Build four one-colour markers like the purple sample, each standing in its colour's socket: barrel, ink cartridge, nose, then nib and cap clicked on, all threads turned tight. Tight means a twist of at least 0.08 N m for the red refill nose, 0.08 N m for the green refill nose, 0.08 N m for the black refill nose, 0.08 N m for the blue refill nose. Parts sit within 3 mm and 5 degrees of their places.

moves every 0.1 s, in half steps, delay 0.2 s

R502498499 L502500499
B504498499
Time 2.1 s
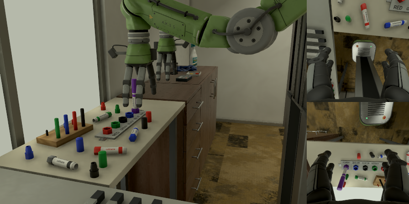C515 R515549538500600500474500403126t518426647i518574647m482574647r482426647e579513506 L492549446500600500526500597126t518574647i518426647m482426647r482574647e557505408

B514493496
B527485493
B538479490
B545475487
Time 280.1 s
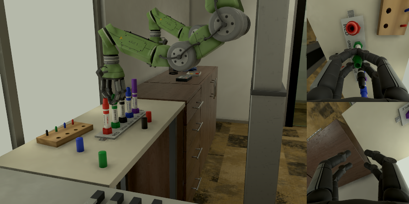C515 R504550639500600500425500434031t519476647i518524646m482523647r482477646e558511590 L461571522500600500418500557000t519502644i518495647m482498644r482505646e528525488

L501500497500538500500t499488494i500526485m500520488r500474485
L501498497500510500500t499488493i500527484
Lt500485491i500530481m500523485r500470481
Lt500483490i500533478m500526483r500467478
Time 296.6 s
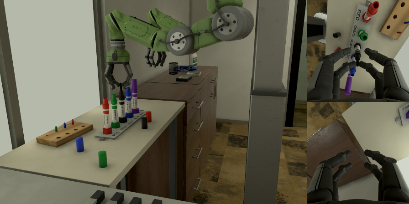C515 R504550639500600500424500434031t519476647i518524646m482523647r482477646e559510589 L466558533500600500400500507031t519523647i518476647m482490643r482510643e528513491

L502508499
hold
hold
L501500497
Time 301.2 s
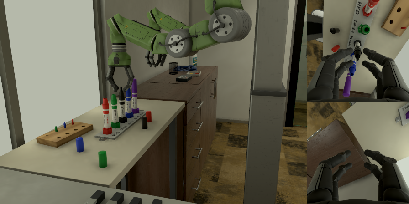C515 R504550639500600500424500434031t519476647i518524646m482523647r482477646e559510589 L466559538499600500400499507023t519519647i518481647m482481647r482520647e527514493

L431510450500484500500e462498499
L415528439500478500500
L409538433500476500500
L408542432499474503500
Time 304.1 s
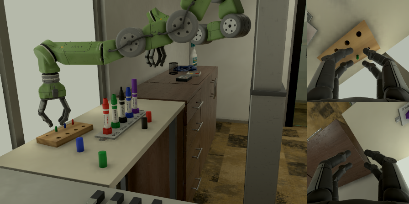C515 R504550639500600500425500434031t519476647i518524646m482523647r482477646e559510589 L408585499500600500410500456023t519519647i518481647m482481647r482520647e485513488

L502518499
L502510499
hold
hold
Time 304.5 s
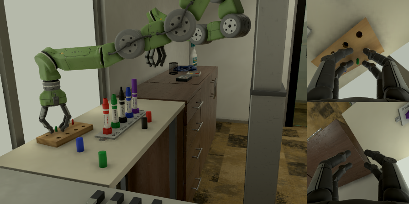C515 R504550639500600500425500434031t519476647i518524646m482523647r482477646e559510589 L408591499500600500410500457023t519519647i518481647m482481647r482520647e484514488

hold
L503500498
hold
L503500498
L503500498502500499500
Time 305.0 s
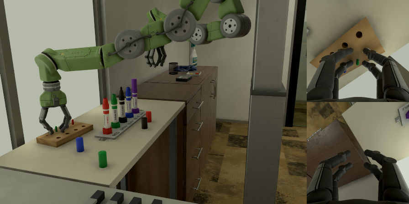C515 R504550639500600500425500434031t519476647i518524646m482523647r482477646e559510589 L408591499500600500410500457023t519519647i518481647m482481647r482520647e484514488

L503500498
hold
hold
L502498499m500502501r500498501
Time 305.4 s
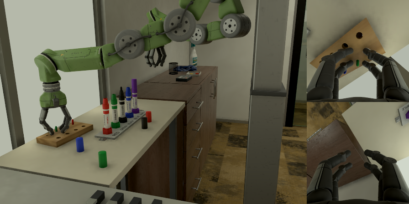C515 R504550639500600500425500434031t519476647i518524646m482523647r482477646e559510589 L409592499500600500410500456023t519519647i518481647m482481647r482520647e484514488

Lm500506498r500494498
Lm500506498r500494498
Lm500506498r500494498
Lm500506498r500494498
Lm500506498r500494498
Lm500506498r500494498
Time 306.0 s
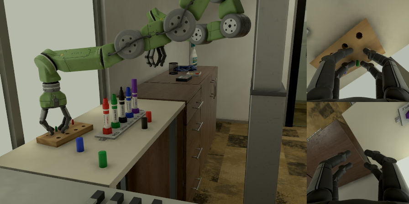C515 R504550639500600500425500434031t519476647i518524646m482523647r482477646e559510589 L408592499500600500410500456023t519519647i518481647m482487645r482514645e484514488

Lm500506498r500494498
hold
hold
L502484499
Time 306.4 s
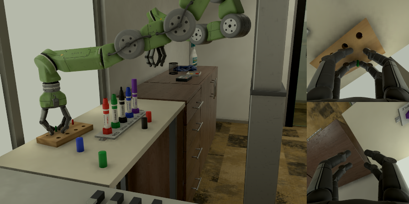C515 R504550639500600500425500434031t519476647i518524646m482523647r482477646e559510589 L408592499500600500410500457023t519519647i518481647m482490644r482510644e484514488

L503468501
L504456500
L510446501
L531440509500504500500
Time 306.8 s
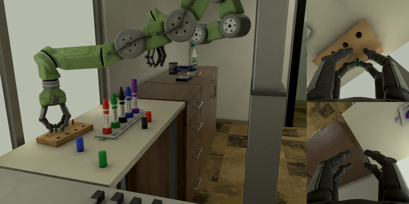C515 R504550639500600500425500434031t519476647i518524646m482523647r482477646e559510589 L408589499500600501410500456023t519519647i518481647m482490644r482510644e484513488

L559438521500508500500
L585434529499512498500
L602432535499516498500
L611434538499518498500
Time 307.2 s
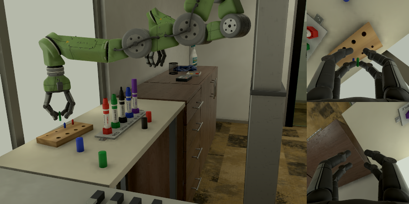C515 R504550639500600500425500434031t519476647i518524646m482523647r482477646e559510589 L415576501499600500409499459023t519519647i518481647m482490644r482510644e492513488

L614438539501518497500
L613442537500518496500e579490500
L609446538500516496500e571488497
Re500500500 L592458533501512497500e560488495
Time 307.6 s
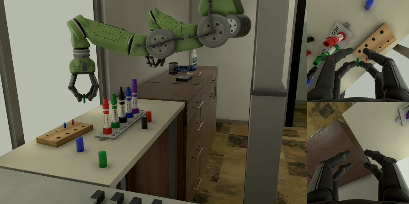C515 R504550639500600500424500434031t519476647i518524646m482523647r482477646e559510589 L438561509498600500404498471023t519519647i518481647m482490644r482510644e512514489

L575472525501510497500e544496495
L549494515e524508497
L526510508
L511514503
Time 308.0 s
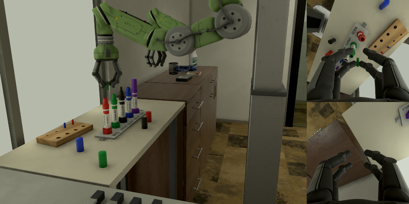C515 R504550639500600500425500434031t519476647i518524646m482523647r482477646e559510589 L458552516498600500402498480023t519519647i518481647m482490644r482510644e527513487

L504512500501500497500
hold
hold
hold
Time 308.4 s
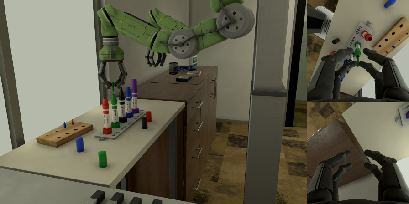C515 R504550639500600500425500434031t519476647i518524646m482523647r482477646e559510589 L461554517500600500402500481023t519519647i518481647m482490644r482510644e529515487

hold
hold
hold
hold
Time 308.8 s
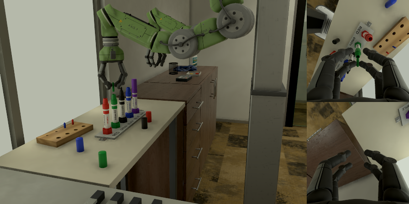C515 R504550639500600500425500434031t519476647i518524646m482523647r482477646e559510589 L462554517500600500402500481023t519519647i518481647m482490644r482510644e529515487

L501500497
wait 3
L502506496
L502514496
L502518496
